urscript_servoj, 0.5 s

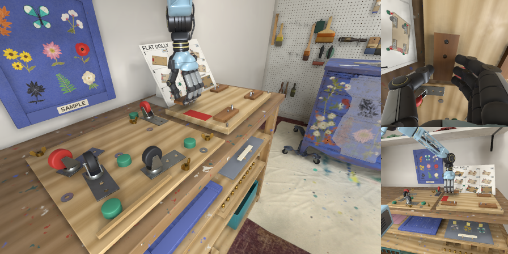R joints 1 53 -40 89 41 55 133, 718 -310 74, -1 1 -100, -99 15 1, 44, tips 0 -37 175, 30 32 177, 0 31 178, -30 29 178. Torso joints 497. Base. Camera 357 304 321, 42 -77 -48, -89 -46 -4
servoj([0.0255, 0.9273, -0.7034, 1.5580, 0.7210, 0.9567, 2.3137])
rq_move(181)
set_thumb([0.000, -0.037, 0.175])
set_index([0.030, 0.032, 0.177])
set_middle([0.000, 0.031, 0.178])
set_ring([-0.030, 0.029, 0.178])
set_torso([0.497])
set_base([0.000, 0.000, 0.0000])

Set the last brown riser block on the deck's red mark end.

servoj([0.0300, 0.9414, -0.6927, 1.5611, 0.7314, 0.9388, 2.3076])
rq_move(206)
set_thumb([0.000, -0.014, 0.169])
set_index([0.030, 0.020, 0.175])
set_middle([0.000, 0.019, 0.175])
set_ring([-0.030, 0.016, 0.175])
